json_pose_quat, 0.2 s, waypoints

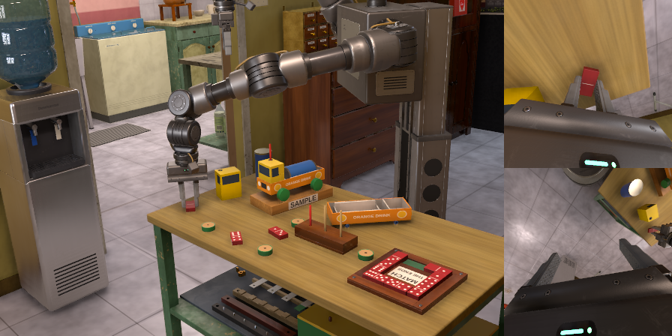R 517 -99 394, 0 0 -100, 0 100 0, 110. L 672 272 19, 0 0 -100, 100 0 0, 26. Base. Camera 624 1819 666, -8 -94 -34, -99 10 -5
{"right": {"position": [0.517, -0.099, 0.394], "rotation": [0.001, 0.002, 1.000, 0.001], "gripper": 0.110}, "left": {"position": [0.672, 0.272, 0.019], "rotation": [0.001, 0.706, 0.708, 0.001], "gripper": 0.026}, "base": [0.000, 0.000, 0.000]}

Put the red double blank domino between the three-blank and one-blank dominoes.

{"left": {"position": [0.671, 0.272, 0.019], "rotation": [0.001, 0.701, 0.714, 0.000], "gripper": 0.000}}
